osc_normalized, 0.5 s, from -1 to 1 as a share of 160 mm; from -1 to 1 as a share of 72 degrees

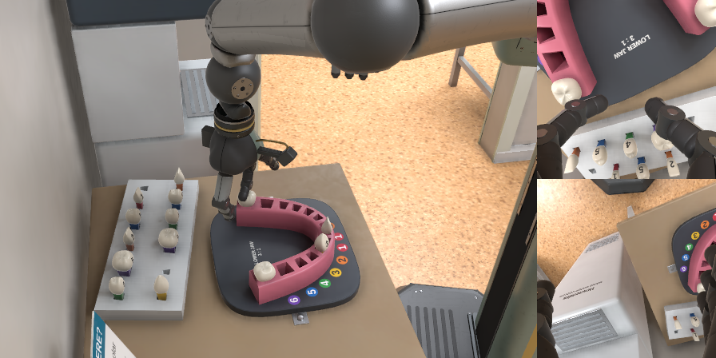R 336 -1 271, 0 0 -100, 0 100 0, 126, tips 0 -75 145, 23 74 147, 0 74 147, -23 74 147. L 501 255 115, 0 -1 -100, 29 96 -1, 32, tips 0 26 145, 23 -102 129, 0 -24 146, -23 -102 129. Camera 364 1017 790, 9 -77 -63, -99 -12 2

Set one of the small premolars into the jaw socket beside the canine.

[0.000, 0.000, 0.000, 0.000, 0.000, 0.000, -1.00, 0.000, 0.000, 0.000, 0.000, 0.000, 0.000, 0.000, 0.000, 0.000, 0.000, 0.000, 0.000, 0.561, -0.094, -0.060, 0.010, -0.007, -0.677, 0.48, 0.000, 0.000, 0.000, 0.000, 0.000, 0.000, 0.000, 0.000, 0.000, 0.000, 0.000, 0.000]
